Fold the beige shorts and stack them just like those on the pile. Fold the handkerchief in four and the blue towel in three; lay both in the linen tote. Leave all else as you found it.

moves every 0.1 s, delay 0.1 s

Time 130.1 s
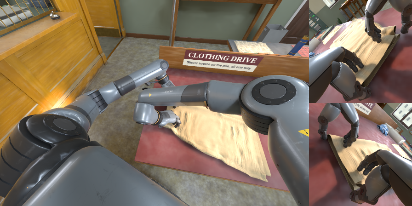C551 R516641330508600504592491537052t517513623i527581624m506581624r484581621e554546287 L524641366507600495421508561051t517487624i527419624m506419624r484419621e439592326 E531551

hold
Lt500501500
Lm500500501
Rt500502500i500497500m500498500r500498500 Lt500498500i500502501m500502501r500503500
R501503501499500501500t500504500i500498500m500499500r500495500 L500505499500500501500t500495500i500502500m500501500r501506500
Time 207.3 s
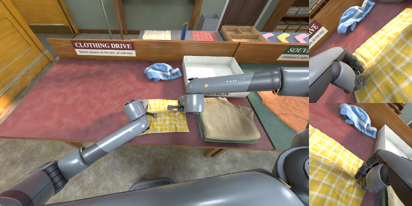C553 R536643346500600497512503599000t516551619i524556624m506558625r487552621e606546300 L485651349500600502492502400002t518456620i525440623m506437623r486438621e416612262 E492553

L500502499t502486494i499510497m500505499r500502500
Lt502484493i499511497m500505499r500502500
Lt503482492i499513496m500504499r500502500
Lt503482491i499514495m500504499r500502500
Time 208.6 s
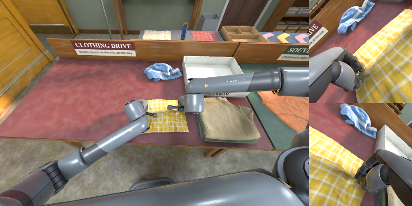C553 R536643346500600497512503599000t516551619i524556624m506558625r487552621e606546301 L485651349500600502492502400000t518453620i525440624m506442622r487444621e416612262 E492553

R499485501502499500500 L498484501497499501500
R499481502502498500500 L498475503
R499480501501497500500 L499472502499499500500m500505498
R499478501 L498470502
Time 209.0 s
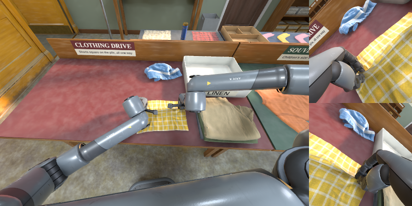C553 R535638346500600499510501599000t516551619i524556624m506558625r487552621e607543299 L485645349500600500493500400000t517453620i525441624m506442622r487444621e415610264 E492553

R499478502500498500500 L498470502500499500500
R499479503500497499500 L497471502t503480490
R498480504 L498474502500499500500
R498482504500498500500 L497477503r500501500
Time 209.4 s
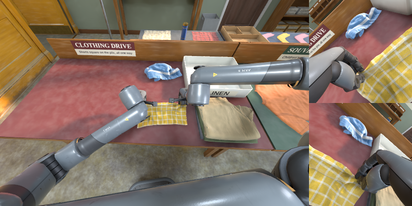C553 R535628347500600500506500600000t516551619i524556624m506558625r487552621e609539296 L484632350500600500494500400000t517453620i525441624m506443622r487444621e416609268 E492553

R497484504 L497481504500499500500m500506498
R494487508500498500500 L493485506500498500500i499517494
R490489514500497500500 L490488509500497500500
R484490521500496500500 L484490515500496500500
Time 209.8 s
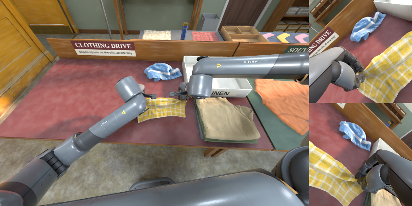C553 R533621350500600500504500600000t516551619i524556624m506558625r487552621e609536296 L482624352500600500496500400000t517453620i525440624m506443623r487445621e416607271 E492553

R479491528500495500500e484499519 L479491519500495501500t504479489r500501500e494492507
R474492534500494500500 L474492522500494500500i499517493e492491508
R471492537500493500500 L471492524501493500500m500506498e493491507
R468493539500492500500 L469493526500492500500
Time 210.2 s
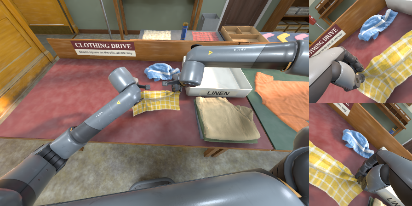C553 R525617361500600500496500600000t516551619i524556624m506558625r487552621e602536303 L473619359500600500504500400000t517453620i525441624m506443623r487445621e414604274 E492553

R468493540501492501500 L469492527500492500500
R468493540501492501500 L470494526500492500500
R470493538501493500500 L472494525501492501500m500506497
R473494534501494500500 L474494522501493501500
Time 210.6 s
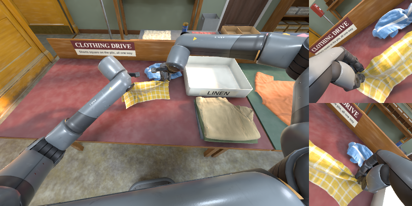C553 R511614379500600500484500599000t516551619i524556624m506558625r487552621e590539313 L460617371500600499516499401000t517453620i525441624m506443623r487445621e413600278 E492553

R477495528500494500500 L478494518501495500500
R487497516 L488497510500497500500
R496499505501499501500 L496498503
R501499500
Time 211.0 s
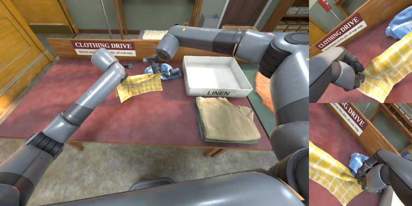C553 R501613390501600499476501597000t516551619i524556624m506558625r487552621e579542319 L451615378500600500523500403000t517453620i525441624m506443623r487445621e413597281 E492553

hold
hold
hold
R500501500
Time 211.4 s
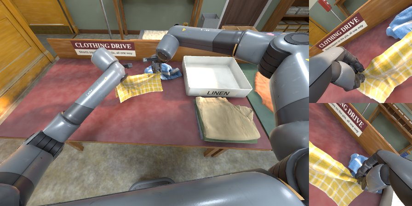C553 R501612391500600500476500597000t516551619i524556624m506558625r487552621e579542319 L451614379500600500524500403000t517453620i525441624m506443623r487445621e412597281 E492553

R501501500
R501501500
hold
L500500500
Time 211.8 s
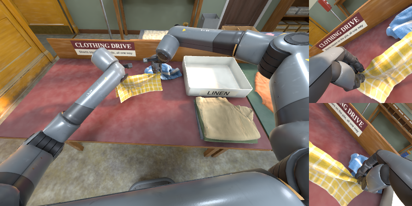C553 R501613391500600500476500597000t516551619i524556624m506558625r487552621e579543319 L451614378500600500524500403000t517453620i525441624m506443623r487445621e412597281 E492553

hold
hold
hold
hold
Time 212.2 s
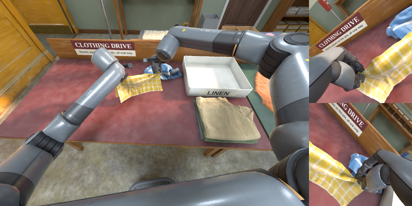C553 R501613391500600500476500597000t516551619i524556624m506558625r487552621e580543319 L451614378500600500524500403000t517453620i525441624m506443623r487445621e412597281 E492553

hold
hold
hold
hold
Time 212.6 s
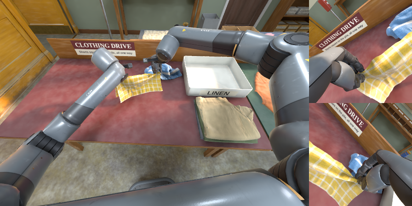C553 R501613391500600500476500597000t516551619i524556624m506558625r487552621e580543319 L451614378500600500524500403000t517453620i525441624m506443623r487445621e412597281 E492553

hold
hold
hold
hold
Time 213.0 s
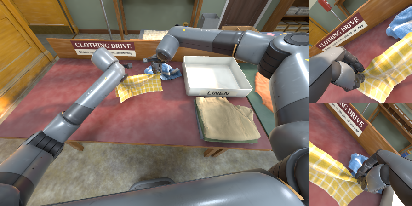C553 R501613391500600500476500597000t516551619i524556624m506558625r487552621e579543319 L451614379500600500524500403000t517453620i525441624m506443623r487445621e412597281 E492553

hold
hold
R501505494502500500500 L501505494502500500500
R503510489503500501500 L503510489504500501500
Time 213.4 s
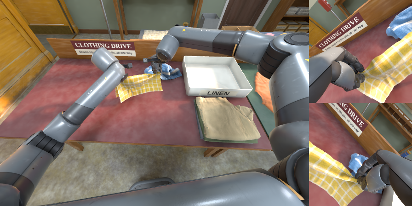C553 R501613391500600500476500597000t516551619i524556624m506558625r487552621e579543319 L451614378500600500524500403000t517453620i525441624m506443623r487445621e412597281 E492553

R504512485504500501500 L504512485505500501500
R504511484505500501500 L505512484505500501500
R504511483505500501500 L504512483504500501500
R504511483504500501500 L504510483504500501500
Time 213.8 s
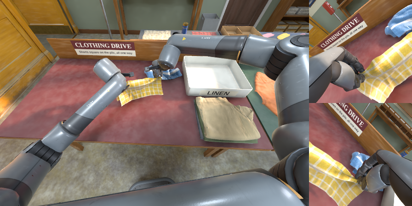C553 R503618385498600506476494597000t516551619i524556624m506558625r487552621e584543317 L453619373499600506524507403000t517453620i525441624m506443623r487445621e410601274 E492553

R504510482504500501500 L504509481504500501500
R504508481504500501500 L505508481504500501500e493506483
R504508480504500501500 L505508480504500501500
R505509481504500501500 L505508480504500501500
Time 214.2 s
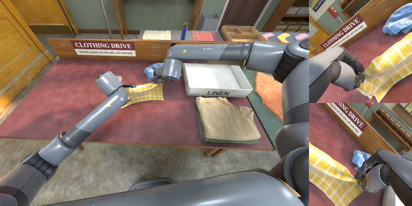C553 R504622378497599513476487596000t516551619i524556624m506558625r487552621e588544314 L454623365497599513523513404000t517453620i525441624m506443623r487445621e408605266 E492553

R505510481505500501500 L505508481504500501500
R505510481505500501500 L505509481505500502500
R505512481505500501500 L505511481505500502500
R504513482505500501500 L504512481505500501500
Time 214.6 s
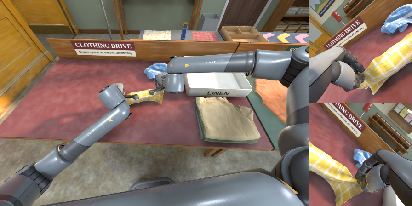C553 R507626369495598520477480595000t516551619i524556624m506558625r487552621e593546312 L456627357495598520523520405000t517453620i525441624m506443623r487445621e406608258 E492553

R504515482506500501500 L504513482506500501500
R501516481506500502500e501506500 L504513483506500502500
R492515481503499503500e480483513 L503511487504500501500
R493511487502499501500e458454523 L502507492503500501500
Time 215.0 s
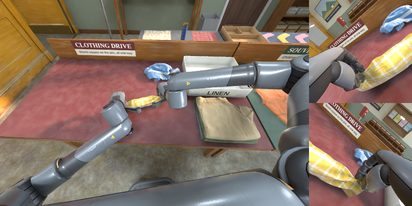C553 R508632362493596528477471593000t516551619i524556624m506558625r487552621e595549310 L458632350493596528523529407000t517453620i525441624m506443623r487445621e405611249 E492553

R497508491501500500500e436437524 L501505494
R495512486499500501500e410437519 L500506494502501500500
R504508492501501500500e389440505 L501505494502501500500
R515501502505502498500e399459492 L501507491503500500500
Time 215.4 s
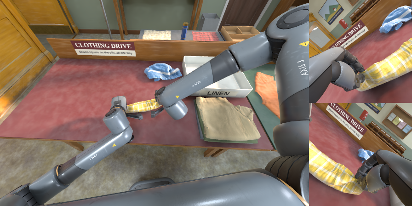C553 R505638355489595529477469592000t516551619i524556624m506558625r487552621e568527320 L459635346492595532522533408000t517453620i525441624m506443623r487446621e404611245 E492553

R514503500506502499500e422487488 L503510488504500501500
R508512490505501500500e443508492 L504513487504500501500
R504516487505501500500e462518497 L505514487504500501500
R503516487504501501500e473521499 L503513488504500501500
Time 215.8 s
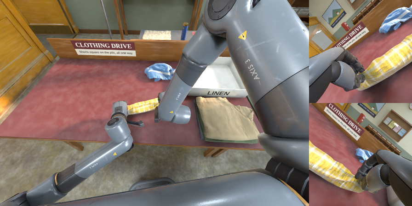C553 R510639355491593537478462590000t516551619i524556624m506558625r487552621e534518317 L460639342491593537522538410000t517453620i525441624m506443623r487446621e404612240 E492553

R502515487504501501500e482521501 L503513489504500501500
R502514488503500500500e490520502 L502512489504500501500
R502512489503500500500e493519502 L502511490503500501500
R501508493 L502507493502500501500
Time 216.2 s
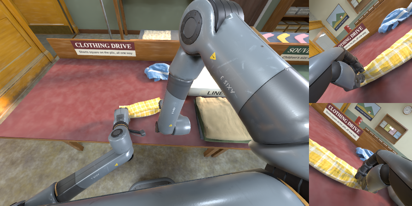C553 R511645350490590542479457588000t516551619i524556624m506558625r487552621e525527317 L461644337490590542521543412000t517453620i525441624m506443623r487446621e404612235 E492553

R500504497501501500500
hold
L500500500
hold
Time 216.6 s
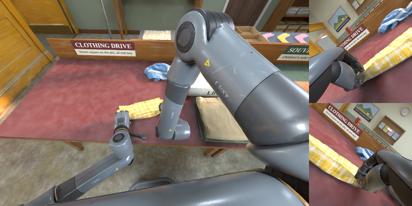C553 R511648348490589544480455587000t516551619i524556624m506558625r487552621e524530317 L462646336489589544521545413000t517453620i525441624m506443623r487446621e404612233 E492553

hold
R501500500499500500500t504517491
R501500499498499500500t502505497i500494497m500498497r499506501 L500500500498500499500t502491495i499508496m500500499r500495500
R501500499498499500500t501482504i501509500m500509499r499514500 Lt500513502i501494500m500489501r499486500
R500500500498500500500t500474505i502516501m500512500r498517500 L500500499498500499500t500526503i501486500m500486501r498482500
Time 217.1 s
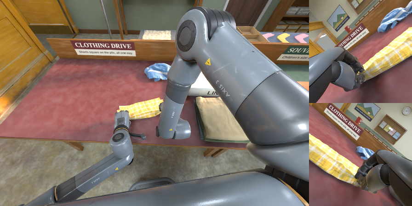C553 R512648347490590542479456587000t516550619i524557624m506558624r487556622e524530317 L462647335490590542521543412000t517453620i525441624m506442623r487443621e404612233 E492553

R500500500497500499500t500473504m500515501r499512499 L500500499497500499500t500529504i501484501m500484502
R500500500497500499500t500482502i501511501r499510500 L500500499497500500500t500518502i501490501m500491501r499492500
R501500500497500499500 L501500500497500500500t500507500
R501500499496500499500t500496500i500502500 L501500500496500499500t500501500
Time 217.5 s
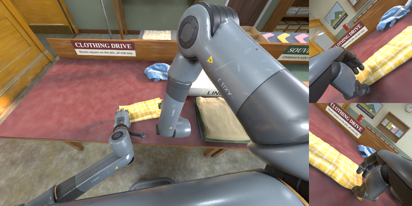C553 R512648347491592539479460589035t517522624i526573625m506573624r485573621e525528317 L462647335490592539521540411039t517481624i526425625m506426625r485426621e404612234 E492553

R501500499496500499500 L500500499496500499500
R500500499496500499500 L500500498495500499500
R500501497494500499500 L501501497494500498500e499499504
R501502495491500498500 L502501495492500498500
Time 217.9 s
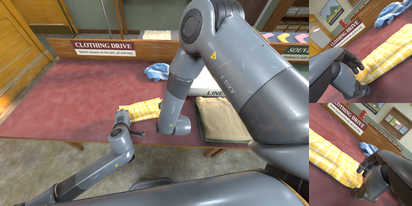C553 R512648347492594533478466591038t517520624i526574625m506574624r485575621e525525316 L462647334492594532522533408040t517481624i526425625m506425625r485425621e405613234 E492553

R502502492489500497500 L501502492489500498500
R503502490488500497500 L502502490488500497500
R503502488489500497500e512488500 L503502489489500497500
R504501487490500498500e519491503 L504501487490500498500
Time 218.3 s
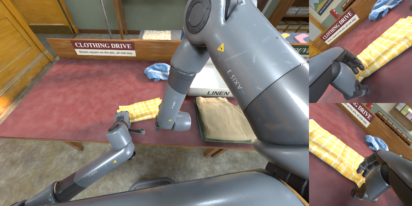C553 R513649342496598517477482596038t517519624i526574625m506574624r485575621e527520315 L463648330496598517523518404040t517481624i526425625m506425625r485425621e405613236 E492553

R504500486493500499500e520494504 L504500485492500498500
R504500484495500499500e519497504 L505500483495500499500
R505500480496500499500e521500505 L504500480497500500500
R505500480497500499500e520501505 L505499480497500499500
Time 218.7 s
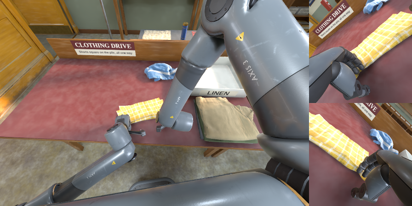C553 R515650335498600507477493597038t517519624i526574625m506574624r485575621e534518317 L465648323498600507523507403040t517481624i526425625m506425625r485425621e405613234 E492553

R504500484497500499500e513501503 L504500484497500499500
R503499489e505499500 L503500489498500500500
R501494494498500500500 L501495496498502500500
R501488496498501500500 L499488502498505500500
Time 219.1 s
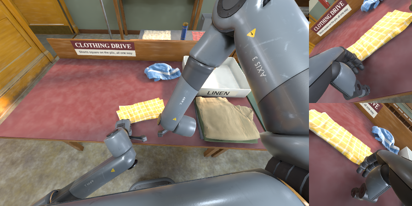C553 R516649329499600504477496597038t517519624i526574625m506574624r485575621e540518318 L466648317499600504523504403040t517481624i526425625m506425625r485425621e405613231 E492553

R501478497499503499500 L498479506498508500500e490493511
R501471496499504499500 L499471508499511499500e488490515
R500466495499504500500 L499466508499513499500
R500464494498504500500 L498465509499514500500
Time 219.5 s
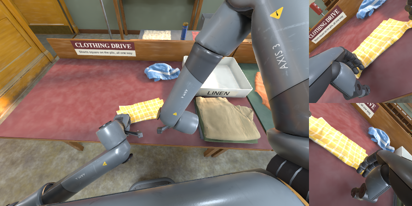C553 R517639327500600502481498598038t517519624i526574625m506574624r485575621e541508313 L466638319500600502509501400040t517481624i526425625m506425625r485425621e402611235 E492553

R501466495498504500500 L499467509499513500500
R501471496499503500500 L499472508499511500500
R500483498500502500500 L500484505499506500500
R500495499 L500495502500502500500
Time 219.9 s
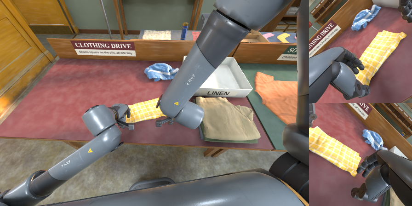C553 R517625325500600500486500599038t517519624i526574625m506574624r485575621e543494303 L465625323500600500491500400040t517481624i526425625m506425625r485425621e398607242 E492553

hold
hold
hold
L500500499e492492505
